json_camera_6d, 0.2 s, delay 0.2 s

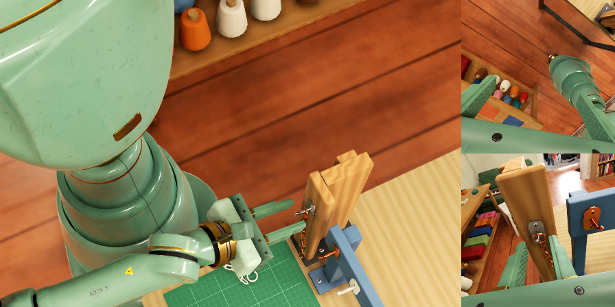R 94 98 1122, 84 -25 48, 44 83 -35, 30. L 225 -311 1097, 1 40 92, -69 67 -28, 110. Base. Camera 1306, -1 -40 -92
{"right": {"position": [0.094, 0.098, 1.122], "rotation": [0.309, -0.502, -0.808, 0.441, 0.828, -0.346], "gripper": 0.030}, "left": {"position": [0.225, -0.311, 1.097], "rotation": [0.724, 0.632, -0.277, -0.690, 0.666, -0.284], "gripper": 0.110}, "base": [0.000, 0.000, 0.000]}

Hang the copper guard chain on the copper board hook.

{"right": {"position": [0.110, 0.095, 1.130], "rotation": [0.308, -0.507, -0.805, 0.441, 0.826, -0.351], "gripper": 0.030}, "left": {"position": [0.224, -0.310, 1.097], "rotation": [0.724, 0.632, -0.278, -0.690, 0.666, -0.284], "gripper": 0.110}, "base": [0.000, 0.000, 0.000]}
